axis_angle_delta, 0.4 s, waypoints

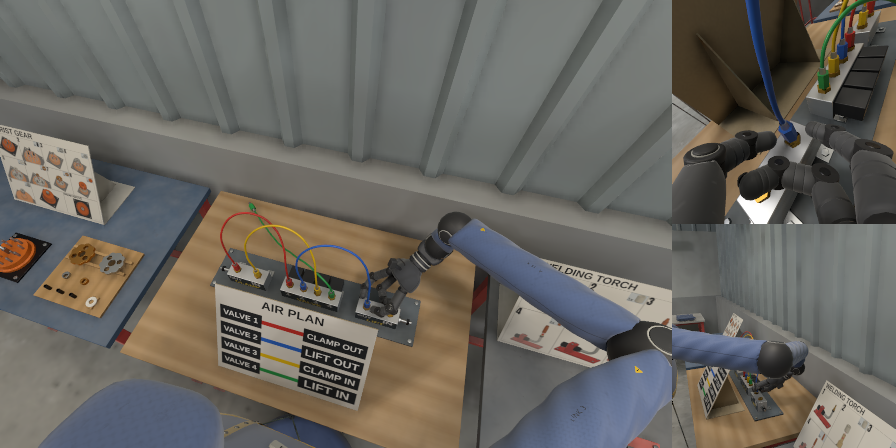R 563 -107 86, -65 51 -57, 75 53 -38, 4, tips 0 -21 169, 15 37 177, -15 -25 119. Base. Camera 195 -134 1063, 52 19 -84, 33 -94 -1

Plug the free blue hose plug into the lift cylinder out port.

position: -0.4 0.0 1.0; rotation: 0.83 -0.17 0.52 2.7; gripper: 0.1; thumb: 0.0 0.0 0.0; index: 0.0 -0.5 0.1; middle: 0.0 0.0 0.0
base: 0.0 0.0 0.0
